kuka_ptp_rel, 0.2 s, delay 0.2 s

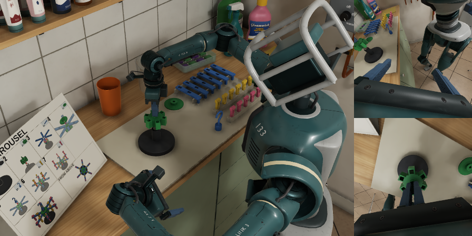R joints 102 41 -98 93 -80 90 43, 493 -196 165, -1 0 -100, 13 -99 0, 7. L joints 106 66 -112 109 -32 73 -117, 348 173 185, -37 -71 -60, -65 66 -38, 110. Torso joints 447. Base. Camera 138 927 1091, 19 -75 -63, -97 -24 0

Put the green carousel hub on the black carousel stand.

R: PTP_REL {A1 -0.43, A2 -0.02, A3 -0.14, A4 0.06, A5 -0.34, A6 -0.42, A7 0.05}
R: GRIP(0.0)
